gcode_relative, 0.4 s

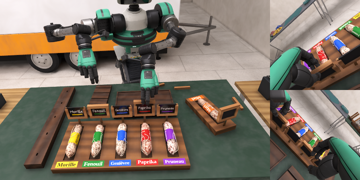R 526 -325 1048, 0 0 -100, 100 -2 0, 24, tips 15 27 124, 23 67 126, 6 66 125, -10 40 66, -22 39 60. L 663 -125 974, 6 -4 -100, -96 26 -7, 8, tips 15 -35 124, 24 -58 125, 6 -58 125, -10 -43 56, -22 -42 51. Base. Camera 1283 -312 1485, -80 18 -57, 26 96 -5

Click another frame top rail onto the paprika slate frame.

T1 G91 G1 X0.0 Y0.0 Z0.0 A0.0 B0.0 C0.0 S24.0
T2 G91 G1 X-0.2 Y-1.1 Z-7.5 A0.7 B0.1 C0.0 S0.0
T2 M100 (index) 0.1 1.0 -1.0
